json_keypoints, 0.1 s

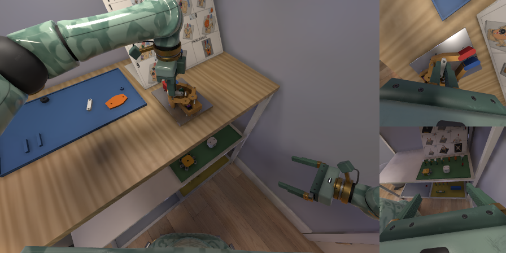R 381 -344 697, 55 65 -52, 77 -64 2, 110. L 581 65 884, 0 0 -100, 99 -13 0, 12. Base. Camera 194 1 1236, 57 1 -82, 2 -100 0
{"right": {"points": [315.2, -422.4, 759.8, 331.0, -302.9, 696.0, 431.3, -385.6, 698.2]}, "left": {"points": [580.7, 64.5, 1004.2, 596.8, 62.9, 884.2, 565.5, 67.0, 884.1]}, "base": [0.0, 0.0, 0.000]}

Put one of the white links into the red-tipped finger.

{"right": {"points": [315.2, -422.4, 759.7, 331.0, -302.8, 695.8, 431.2, -385.5, 698.0]}, "left": {"points": [580.1, 64.4, 997.6, 590.5, 63.5, 877.6, 570.7, 66.1, 877.6]}}
